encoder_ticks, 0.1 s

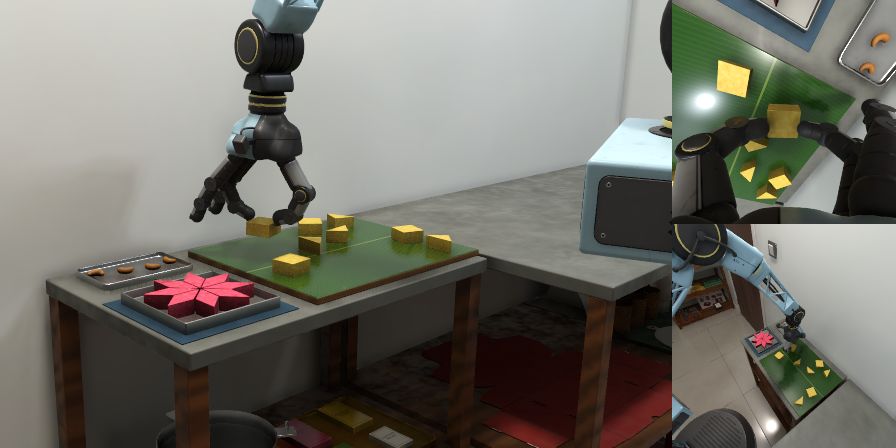R joints 15 46 -5 100 8 32 -26, 720 -216 857, 4 0 -100, 100 2 4, 34, tips 0 -30 158, 30 107 170, 0 27 160, -30 107 170. Torso joints 535. Camera 99 906 1174, 39 -89 -24, -91 -41 2
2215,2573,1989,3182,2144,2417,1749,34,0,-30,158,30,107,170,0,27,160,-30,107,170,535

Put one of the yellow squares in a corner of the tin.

2155,2565,1970,3202,2164,2407,1833,19,0,-25,156,30,99,175,0,18,157,-30,99,175,535
